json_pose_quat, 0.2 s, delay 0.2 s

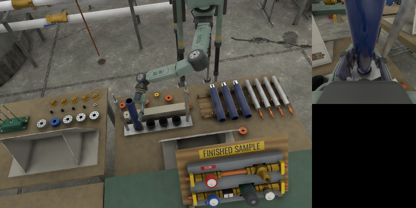R 724 -511 812, 88 -32 -35, -34 -94 0, 46. Base. Camera 1564 -307 2007, -61 -5 -79, 10 99 -13
{"arm": {"position": [0.724, -0.511, 0.812], "rotation": [0.099, 0.808, -0.143, 0.563], "gripper": 0.046}, "base": [0.000, 0.000, 0.000]}

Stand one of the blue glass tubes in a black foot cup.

{"arm": {"rotation": [0.101, 0.807, -0.146, 0.563], "gripper": 0.057}}
